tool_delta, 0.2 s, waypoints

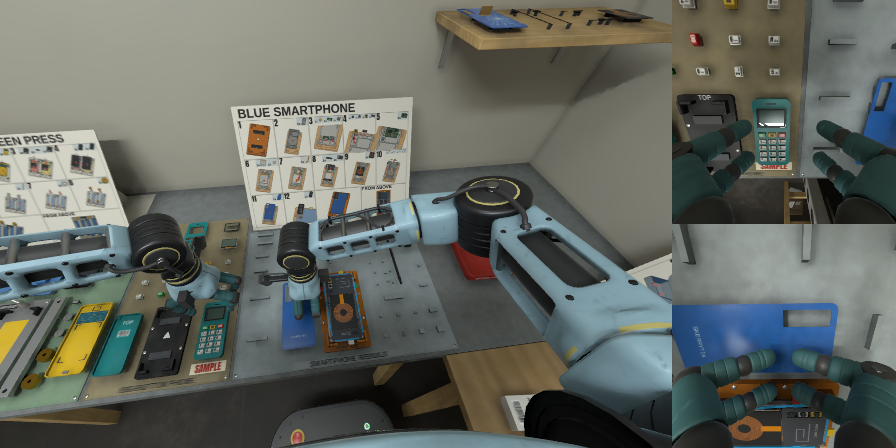R -67 587 253, 0 100 -1, -12 1 99, 14, tips 19 -15 110, 19 15 109, -19 14 109, -19 -15 109. L -261 524 218, 1 100 0, 99 -1 12, 61, tips 19 38 120, 19 -38 120, -19 -38 120, -19 38 120. Base. Head -8 50. Camera 599, 0 77 64, 100 0 0

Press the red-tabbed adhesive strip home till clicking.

R498501503499500500499i500501500m500500500r500500500 L500500500500500500501t500500500i500500500m500500500r500500500 B500500500
